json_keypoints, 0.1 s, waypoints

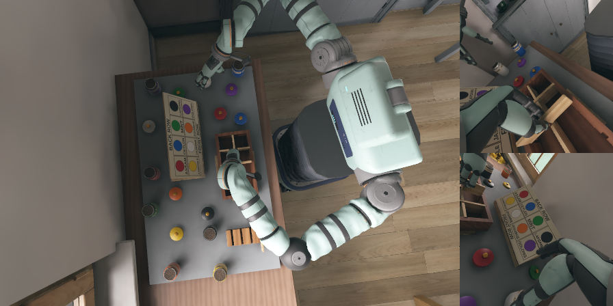R 496 -303 167, 0 0 -100, 94 34 0, 81, tips 13 -10 103, 18 89 104, 3 90 105. L 492 -1 97, -4 21 -98, 12 97 21, 2, tips 13 -30 105, 18 -44 105, 4 -45 105. Base. Camera 541 98 1105, -4 -14 -99, -96 27 0
{"right": {"points": [495.4, -302.7, 287.2, 448.5, -320.1, 167.1, 543.1, -286.0, 167.3], "thumb": [12.6, -10.3, 103.3], "index": [17.8, 89.0, 104.3], "middle": [3.4, 89.6, 105.3]}, "left": {"points": [497.2, -26.0, 213.7, 493.4, 10.0, 98.8, 490.8, -11.3, 94.3], "thumb": [13.2, -30.1, 104.8], "index": [17.5, -43.9, 105.3], "middle": [3.8, -45.3, 105.3]}, "base": [0.0, 0.0, 0.000]}

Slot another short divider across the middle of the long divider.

{"right": {"points": [495.8, -302.6, 287.5, 448.1, -318.7, 167.6, 543.1, -285.6, 167.5]}, "left": {"points": [496.8, -26.0, 212.3, 492.0, 9.1, 97.2, 489.5, -10.3, 93.1], "thumb": [16.2, -42.1, 100.8], "index": [17.0, -37.7, 103.0], "middle": [3.9, -41.5, 103.4]}, "base": [-0.2, -0.1, 0.000]}
